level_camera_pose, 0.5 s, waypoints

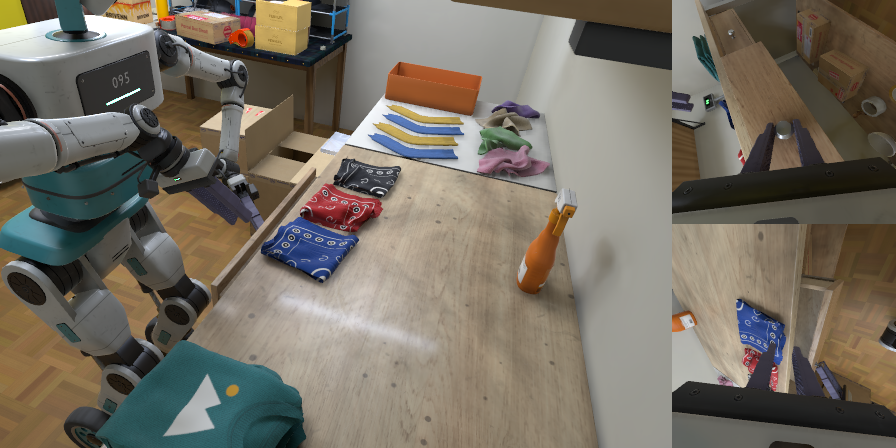R -156 518 727, 58 79 21, -79 48 38, 30. L -137 714 942, 53 22 -82, 12 94 33, 34. Base. Camera 1466, 5 58 81, 100 -9 0
R461629432558579521421548538030 L466679486553522418512594533034 B500500500

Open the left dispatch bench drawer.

L448679492552523417511594533000
